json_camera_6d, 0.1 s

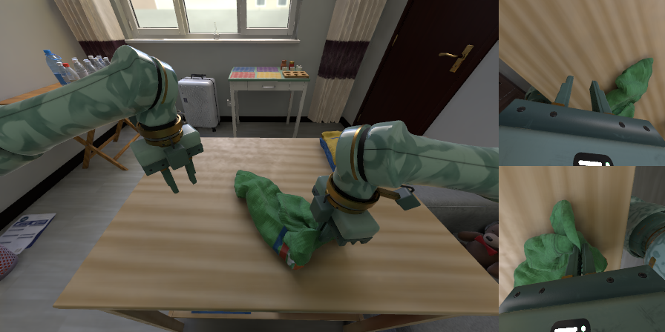R 155 142 349, 0 75 66, 11 66 -75, 4. L -150 37 378, 0 75 66, 76 -43 48, 32. Base. Head 0 41. Camera 422, 0 -75 -66
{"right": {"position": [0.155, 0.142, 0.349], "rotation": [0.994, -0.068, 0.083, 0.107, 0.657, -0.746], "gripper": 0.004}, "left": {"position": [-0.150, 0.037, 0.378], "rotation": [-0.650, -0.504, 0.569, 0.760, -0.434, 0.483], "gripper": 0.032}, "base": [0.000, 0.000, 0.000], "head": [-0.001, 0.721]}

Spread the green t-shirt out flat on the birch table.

{"right": {"position": [0.157, 0.142, 0.350], "rotation": [0.995, -0.064, 0.076, 0.100, 0.657, -0.747], "gripper": 0.000}, "left": {"position": [-0.150, 0.038, 0.378], "rotation": [-0.650, -0.504, 0.570, 0.760, -0.434, 0.483], "gripper": 0.032}, "base": [0.000, 0.000, 0.000], "head": [0.000, 0.721]}
